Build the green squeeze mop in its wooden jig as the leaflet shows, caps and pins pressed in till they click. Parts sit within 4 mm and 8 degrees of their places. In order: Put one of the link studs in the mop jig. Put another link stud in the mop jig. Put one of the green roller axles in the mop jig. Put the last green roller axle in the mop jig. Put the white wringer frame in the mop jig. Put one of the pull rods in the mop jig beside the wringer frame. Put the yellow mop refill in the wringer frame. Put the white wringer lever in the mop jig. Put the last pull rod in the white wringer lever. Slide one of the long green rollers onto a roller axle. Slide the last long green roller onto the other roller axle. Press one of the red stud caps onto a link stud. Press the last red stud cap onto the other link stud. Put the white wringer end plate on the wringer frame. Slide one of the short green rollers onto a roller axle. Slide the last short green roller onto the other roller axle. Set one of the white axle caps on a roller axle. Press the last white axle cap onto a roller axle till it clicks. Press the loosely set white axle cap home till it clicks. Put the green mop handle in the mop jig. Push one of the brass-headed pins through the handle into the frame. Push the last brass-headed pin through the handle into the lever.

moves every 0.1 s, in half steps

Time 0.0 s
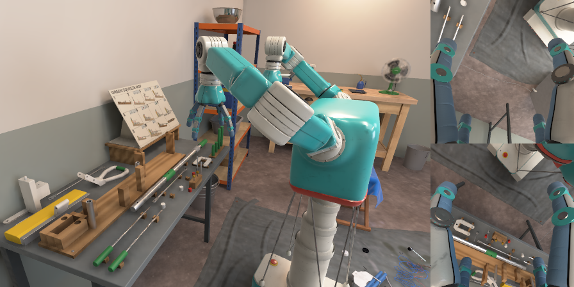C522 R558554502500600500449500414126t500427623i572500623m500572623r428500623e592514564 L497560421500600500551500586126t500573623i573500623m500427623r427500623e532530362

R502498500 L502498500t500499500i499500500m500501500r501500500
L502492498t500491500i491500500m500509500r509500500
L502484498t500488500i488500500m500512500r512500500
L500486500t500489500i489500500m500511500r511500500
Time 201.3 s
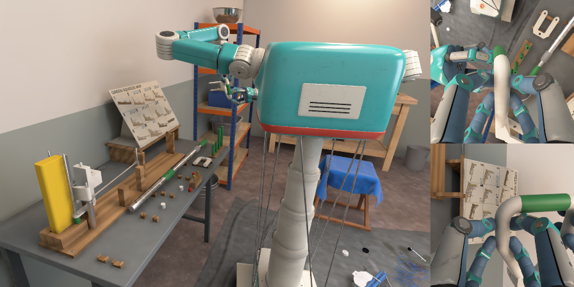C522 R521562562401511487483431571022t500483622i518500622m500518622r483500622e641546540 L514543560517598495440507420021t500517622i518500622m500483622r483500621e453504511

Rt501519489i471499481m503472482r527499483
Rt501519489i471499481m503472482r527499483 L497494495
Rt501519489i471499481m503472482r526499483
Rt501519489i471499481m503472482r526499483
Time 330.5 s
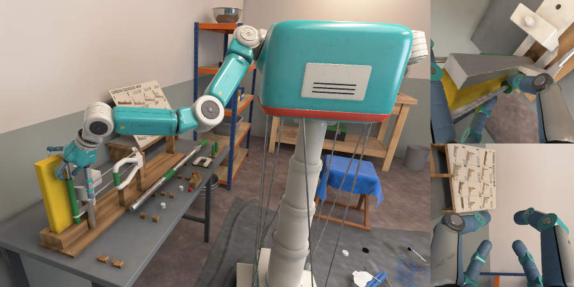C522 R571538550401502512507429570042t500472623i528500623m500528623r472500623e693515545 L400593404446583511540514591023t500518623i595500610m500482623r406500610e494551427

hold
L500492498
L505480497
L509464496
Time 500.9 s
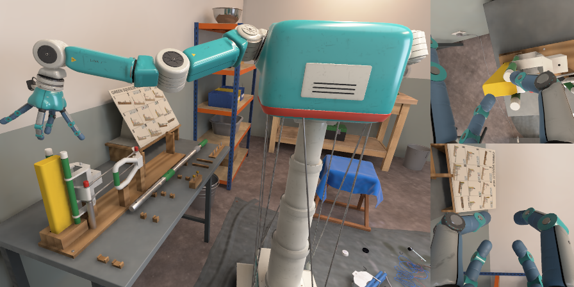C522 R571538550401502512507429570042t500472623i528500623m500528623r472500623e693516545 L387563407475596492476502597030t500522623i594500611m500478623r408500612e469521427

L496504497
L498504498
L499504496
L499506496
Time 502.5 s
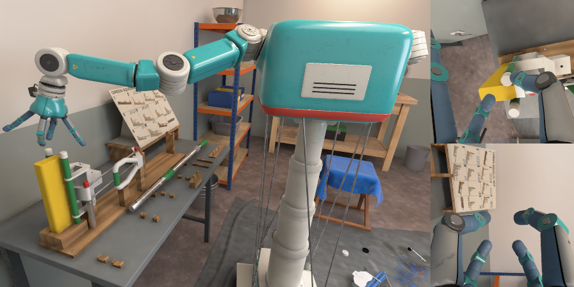C522 R571538550401502512507429570042t500472623i528500623m500528623r472500623e693516545 L387568407475597492476502597030t500522623i592500612m500478623r408500612e469523428

hold
hold
L496510497
L496522497
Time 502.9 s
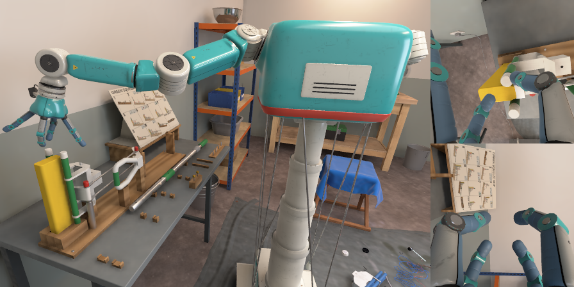C522 R571538550401502512507429570042t500472623i528500623m500528623r472500623e693516545 L387569407475596492476502597030t500522623i592500612m500478623r408500612e469523428

L496530497
L498530498
L498526498
L498518498
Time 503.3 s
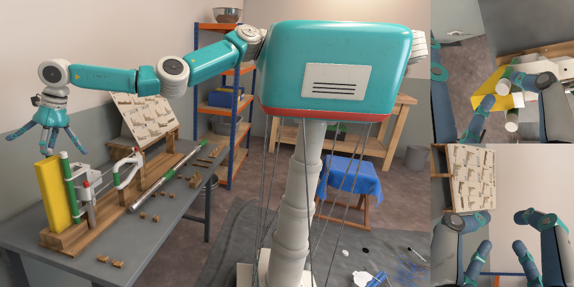C522 R571538550401502512507429570042t500472623i528500623m500528623r472500623e693516545 L387575407475597492476502597030t500522623i592500612m500478623r408500612e469526430

L496508497
hold
hold
hold
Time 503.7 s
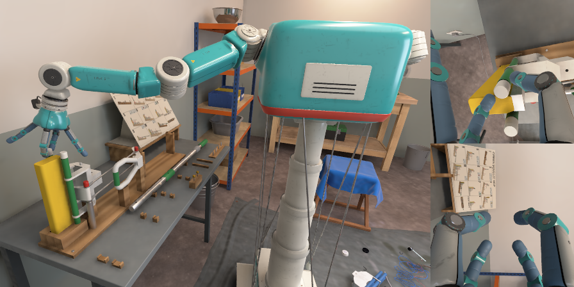C522 R571538550401502512507429570042t500472623i528500623m500528623r472500623e693516545 L387576407475597492476502597030t500522623i592500612m500478623r408500612e469526430

Lt500494500m500504501
hold
Lt500494500m500505500
Lt500494500m500506500
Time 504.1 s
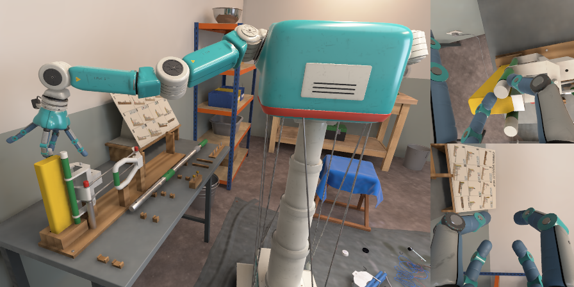C522 R571538550401502512507429570042t500472623i528500623m500528623r472500623e693516545 L387576407475597492476502597021t500516623i592500612m500482624r408500612e469526430

Lt500494500m500506500
Lt500494500m500506500
Lt500499499m500503499
Lt500494497i503500497m500510495r497500497
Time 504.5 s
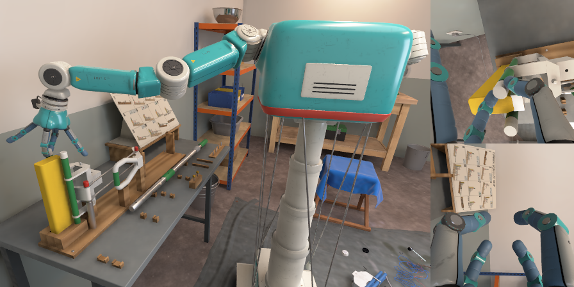C522 R571538550401502512507429570042t500472623i528500623m500528623r472500623e693516545 L387576407475596492476502597014t500512624i592500612m500485625r408500612e469526430

Lt500489493i501500499m500517490r499500499
Lt500485491i498500502m500521487r502500502
Li496500503m500519488r504500503
Li496500503m500520488r504500503
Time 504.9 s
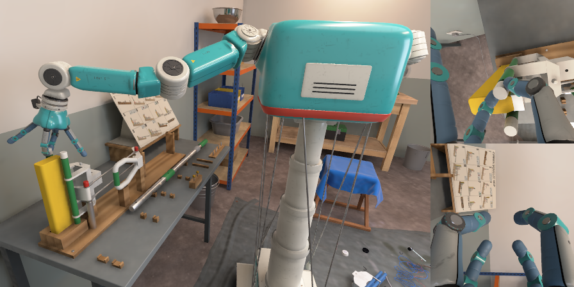C522 R571538550401502512507429570042t500472623i528500623m500528623r472500623e693516545 L387576407475596492476502597011t500511623i590500614m500487623r410500614e469526430

Li496500503r504500503
Li496500503r504500503
hold
hold
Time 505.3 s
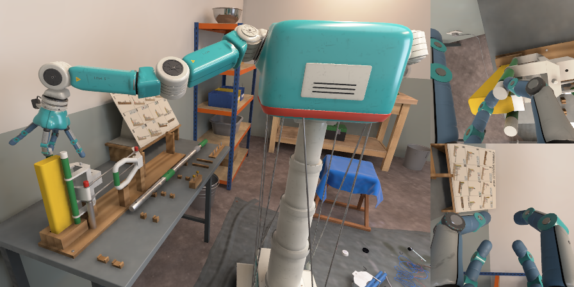C522 R571538550401502512507429570042t500472623i528500623m500528623r472500623e693516545 L387576407475597492476502597011t500511623i585500617m500487623r415500617e469526430

L497496495
L497492495
L497490495
L498490498
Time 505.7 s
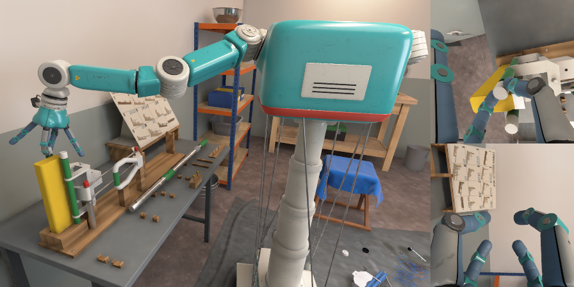C522 R571538550401502512507429570042t500472623i528500623m500528623r472500623e693516545 L387575407475597492476502597011t500511623i584500618m500487623r416500618e469526430

L498490498
L497490495
L497490495
L498490498
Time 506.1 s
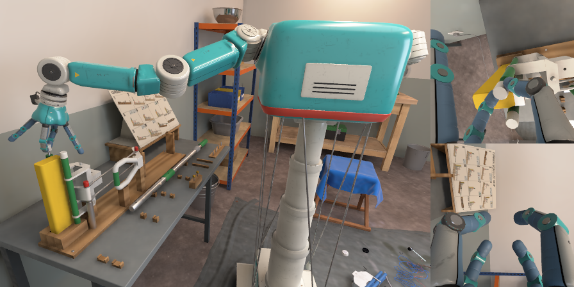C522 R571538550401502512507429570042t500472623i528500623m500528623r472500623e693516545 L387573407475596492476502597011t500511623i584500618m500487623r416500618e469525429

L498490498
L497492495
hold
hold
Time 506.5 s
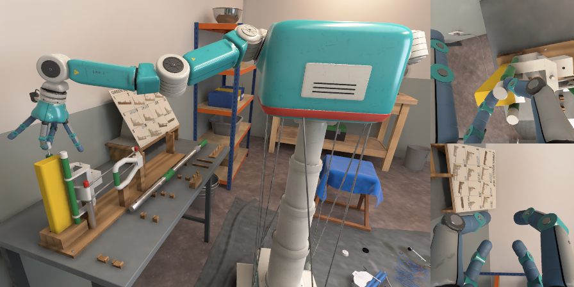C522 R571538550401502512507429570042t500472623i528500623m500528623r472500623e693516545 L387571407475597492476502597011t500511623i584500618m500487623r416500618e469524429

hold
L498502498t500480487i501500499m500528480r499500499
L498506498t500475482m500535472
L496510497t500474481m500535471
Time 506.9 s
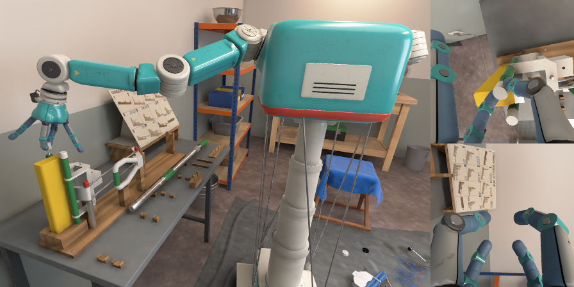C522 R571538550401502512507429570042t500472623i528500623m500528623r472500623e693516545 L387572407475596492476502597010t500511623i583500619m500487623r417500619e470525429

L496510497
L498510498502500502500
L499510496
L499508496
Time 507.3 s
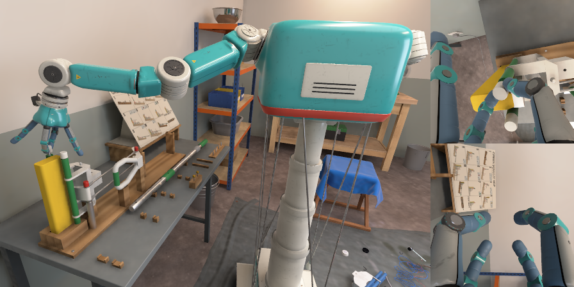C522 R571538550401502512507429570042t500472623i528500623m500528623r472500623e693516545 L387574407474596492476501597010t500510623i582500620m500487623r419500620e470526429

L496508497
L496508497
hold
hold
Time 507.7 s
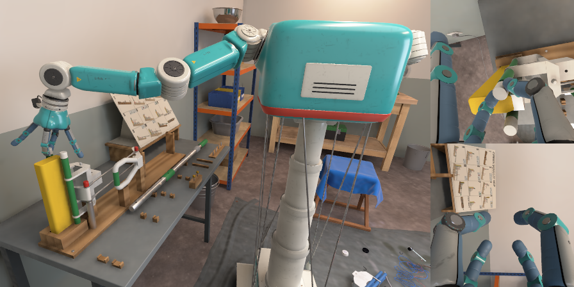C522 R571538550401502512507429570042t500472623i528500623m500528623r472500623e693516545 L387576407474596492476501597010t500510623i581500620m500487623r419500620e470527429

hold
L496504497t500471475i503500498m500540461r497500498
L496510497t500470474m500541459
L499512496t500470473m500541458
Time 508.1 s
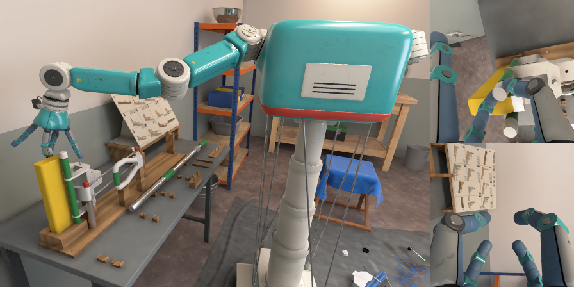C522 R571538550401502512507429570042t500472623i528500623m500528623r472500623e693516545 L387577407474596492476501597010t500510622i581500620m500487623r419500620e470527430

L499514496500498500500t500470474m500542458
L499518496
L499522496
L499526496
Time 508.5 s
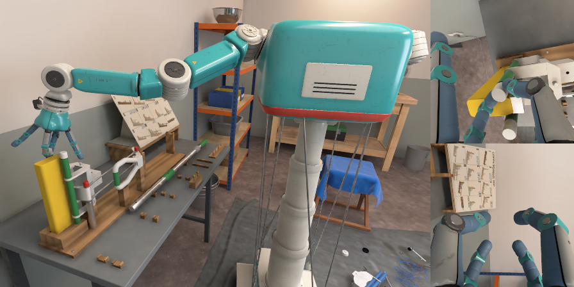C522 R572538550401502512507429570042t500472623i528500623m500528623r472500623e693516545 L387577407473596492476502597009t500509622i582500620m500486623r418500620e470528430

L499528494
hold
hold
L499520494
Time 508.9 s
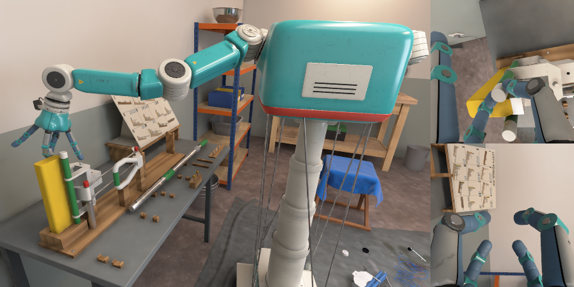C522 R572538550401502512507429570042t500472623i528500623m500528623r472500623e693516545 L387577408472596491476502597009t500509621i582500620m500486623r418500620e470528430

L499512494
L499506494
L499500496
L499500496
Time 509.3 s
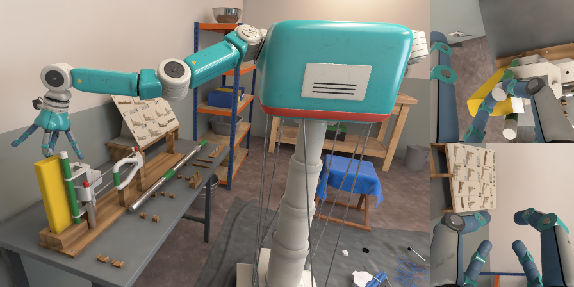C522 R571538550401502512507429570042t500472623i528500623m500528623r472500623e693516545 L387577407474596492476502597009t500509621i582500619m500486623r418500619e470527429

hold
hold
L497500495
L496498497
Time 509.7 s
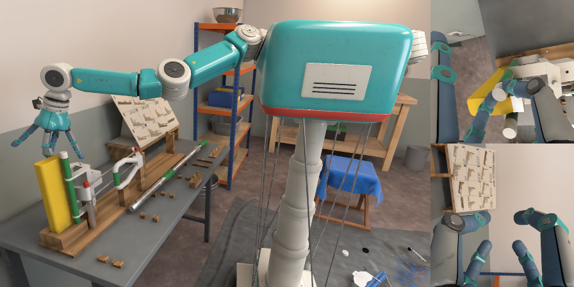C522 R571538550401502512507429570042t500472623i528500623m500528623r472500623e693516545 L387577407474596492476502597009t500509621i582500619m500486623r418500619e470527429

L496496497
hold
hold
hold
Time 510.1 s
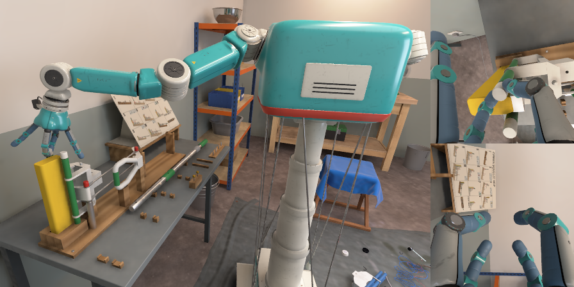C522 R571538550401502512507429570042t500472623i528500623m500528623r472500623e693516545 L387577407474596492476502597009t500509622i582500619m500486623r418500619e470527429

hold
Lt500474479m500539465
L498500498t500488493i501500499m500520489r499500499
Lt500501500i501500500m500500501r499500500
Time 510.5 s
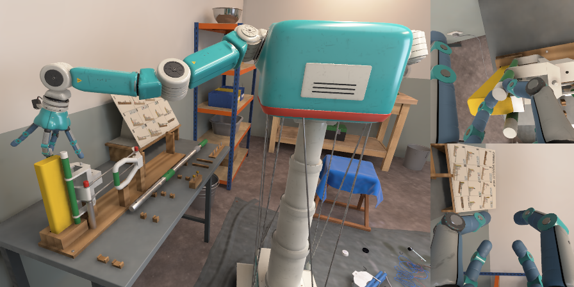C522 R571538550401502512507429570042t500472623i528500623m500528623r472500623e693516545 L387577407474596492476502597010t500510622i582500619m500486623r418500619e470527429

L499500496t500501500m500498500
Lt500502499i501500499m500497499r499500499
Lt500502499m500496499
Lt500507500i506500496m500494500r494500496
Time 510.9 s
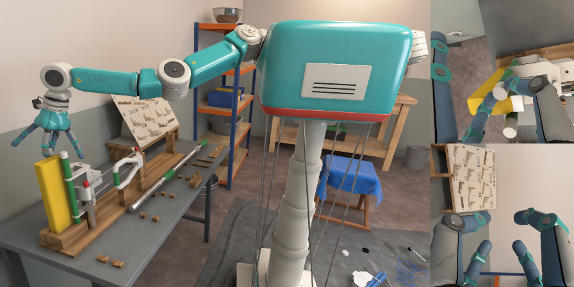C522 R571538550401502512507429570042t500472623i528500623m500528623r472500623e693516545 L387577407474596492476502597016t500513622i582500619m500484623r418500619e470527429

Lt500507500i510500493m500495500r490500493
Lt500506501i510500493m500497500r490500493
L496500497i508500494m500499500r492500494
L498492498i506500495r494500495
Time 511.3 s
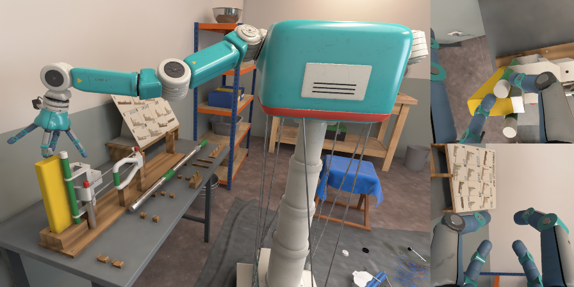C522 R571538550401502512507429570042t500472623i528500623m500528623r472500623e693516545 L387577407474596492476501597028t500520623i592500612m500479623r408500612e470527429

L500474498
L502460498
L504454499i502500498r498500498
L504458499
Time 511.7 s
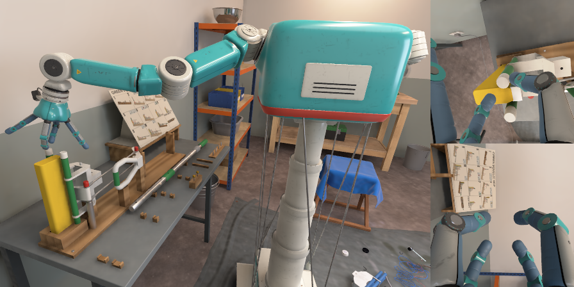C522 R571538550401502512507429570042t500472623i528500623m500528623r472500623e693516545 L388569408474596492476502597028t500521623i594500610m500479623r406500610e471525427

L504464499i503500498r497500497
L503474496i503500497
L499488496500502500500i502500498
hold
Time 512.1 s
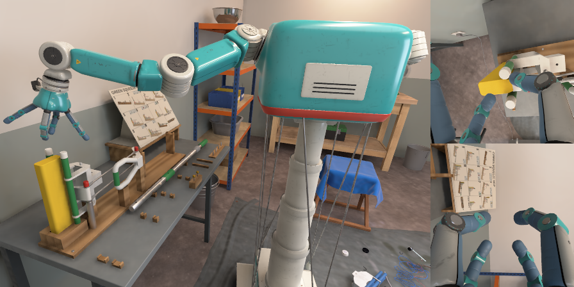C522 R571538550401502512507429570042t500472623i528500623m500528623r472500623e693516545 L389564408474596492476502597028t500521623i596500609m500479623r406500611e472524425

hold
L498500498
hold
hold
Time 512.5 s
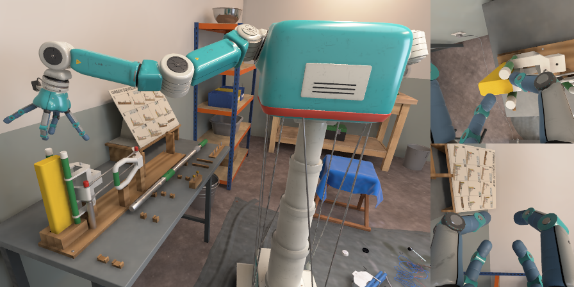C522 R571538550401502512507429570042t500472623i528500623m500528623r472500623e693516545 L389564408474596492476502597028t500521623i596500609m500479623r406500610e472524425

hold
hold
L498500498
hold
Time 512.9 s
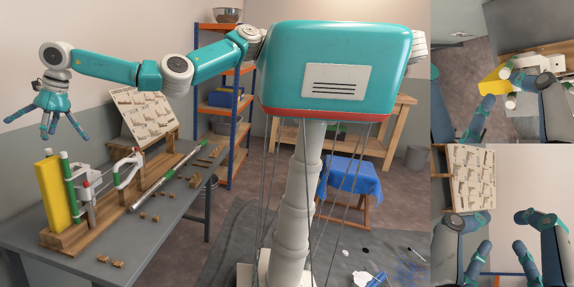C522 R571538550401502512507429570042t500472623i528500623m500528623r472500623e693516545 L389564408474596492476502597028t500521623i596500609m500479623r406500610e472524425

hold
hold
Lt500503501i499500501m500498501r498500498
Lt500515504i494500505m500485504r504500502
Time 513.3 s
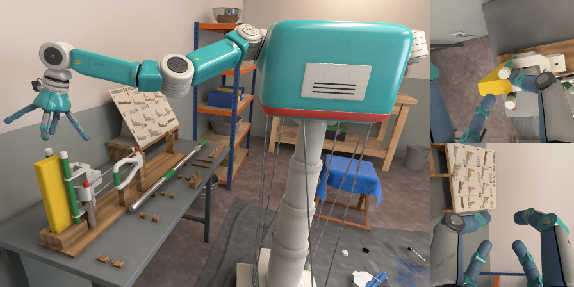C522 R571538550401502512507429570042t500472623i528500623m500528623r472500623e693516545 L389564408474596492476502597029t500521623i596500609m500479623r406500610e472524425

Lt500531505i485500511m500467505r512500509
Lt500541501i480500513m500455500r518500511
Lt500536497i482500510m500461496r516500508
Lt500524495i488500506m500475495r511500505
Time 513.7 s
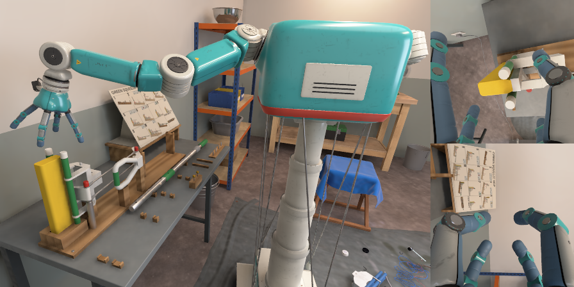C522 R571538550401502512507429570042t500472623i528500623m500528623r472500623e693516545 L389564408474596492476502597108t500561627i579500621m500439627r423500622e472524425

hold
hold
hold
hold
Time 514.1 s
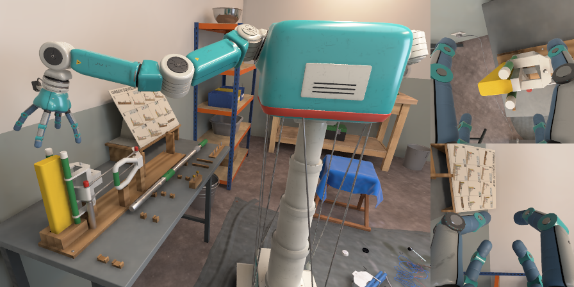C522 R571538550401502512507429570042t500472623i528500623m500528623r472500623e693516545 L389564408474596492476502597126t500572623i573500623m500428624r427500623e472524425

L507498520500504500500t500490500i491500500m500508500r509500500
L514498545500508500500t500488500i488500500m500512500r512500500
L522502567498514502500t500489500i489500500r511500500
L530508583498516502500t500492499i490500499m500509499r510500499
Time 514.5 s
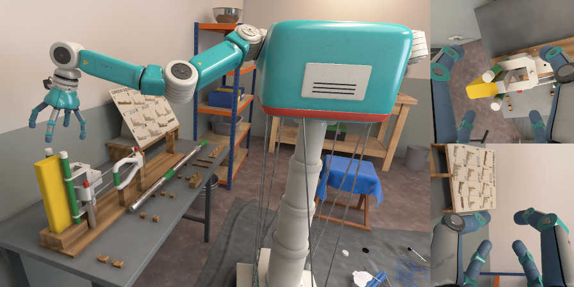C522 R571538550401502512507429570042t500472623i528500623m500528623r472500623e693516545 L392564417472596493482502598110t500561623i562500624m500438624r438500624e476529424

L539522599498520502500t500494499i489500499m500510499r511500499
L545534608498522502500t500495500i489500500m500510500r511500500
L549540611498524502500t500495500i488500500m500511500r512500500
L551542607498524502500t500494500i487500500m500512500r512500500
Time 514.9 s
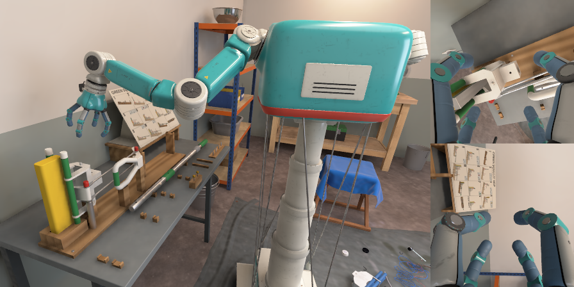C522 R571538550401502512507429570042t500472623i528500623m500528623r472500623e693516545 L401571440470595495498505600092t500554623i550500623m500449623r450500623e484541426

L558542604498526502500t500493500i488500500m500511500r512500500e530544514
L563540601495526503500t500492500i488500500m500512500r512500500
L565538597495526503500t500491500i489500500m500512500r511500500
L568538596495528503500t500492500i495500500m500505500r505500500
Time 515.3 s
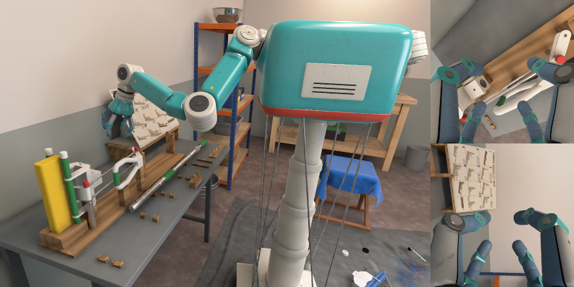C522 R571538550401502512507429570042t500472623i528500623m500528623r472500623e693516545 L415581463467594497517509598070t500545623i536500623m500462624r464500623e492551428

L572540593495528503500t500488500i495500500m500506500r505500500
L575544587495530503500t500497500i498500499m500503499r502500499
L578548584495530505500t500491498i483500495m500517495r517500495
L579552580493532505500t500497500i499500500m500502500r501500500e529528520
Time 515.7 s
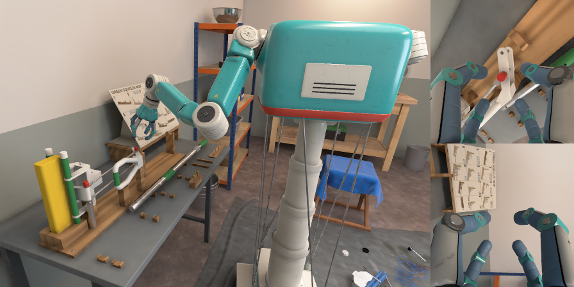C522 R571538550401502512507429570042t500472623i528500623m500528623r472500623e693516545 L431591484464593501538514591054t500537623i530500622m500469622r470500622e500559432

L580562576493534505500t500496500e529526520
L580570572493536507500t500492498i494500498m500507498r507500498e534528523
L583578570492538509500t500498501i504500501m500497501r496500501e536530525
L579578565490538508500t500500501r497500501e532526526
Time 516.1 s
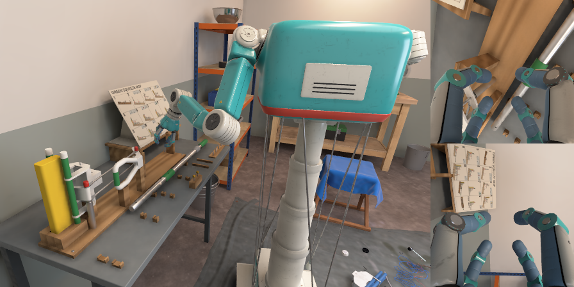C522 R571538550401502512507429570042t500472623i528500623m500528623r472500623e693516545 L449606500460591506561522576041t500529622i525500621m500475622r475500621e508564435

L575574557490536508500e526522527
L566568549490534508500
L558558539493530507500m500498500
L547546531493526505500
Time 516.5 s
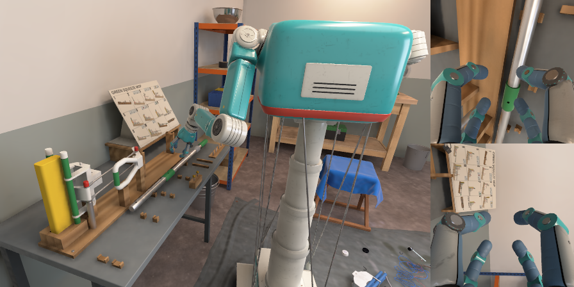C522 R571538550401502512507429570042t500472623i528500623m500528623r472500623e693516545 L464621512457589510577531556049t500531623i532500623m500469623r469500623e514567439

L537534521495520505500
L528526515495514503500
L515514507498508502500
hold
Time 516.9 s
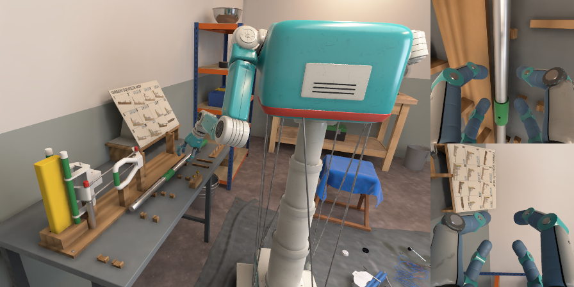C522 R571538550401502512507429570042t500472623i528500623m500528623r472500623e693516545 L471627516455589512582535546050t500532623i532500623m500468623r469500623e516569441

L498498498
hold
hold
hold
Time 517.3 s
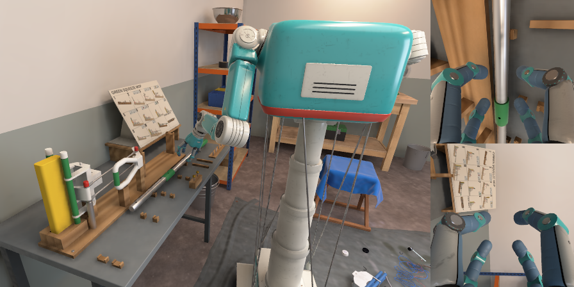C522 R571538550401502512507429570042t500472623i528500623m500528623r472500623e693516545 L471627516455589512582535546050t500532623i532500623m500468623r469500623e516569441

hold
L500496498
hold
hold
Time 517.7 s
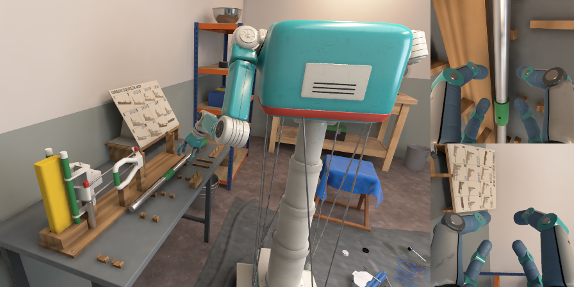C522 R571538550401502512507429570042t500472623i528500623m500528623r472500623e693516545 L471627516455589512582535546050t500532623i532500623m500468623r469500623e516569440

hold
L487518502
L475540504e480510523
L470552507e475512528
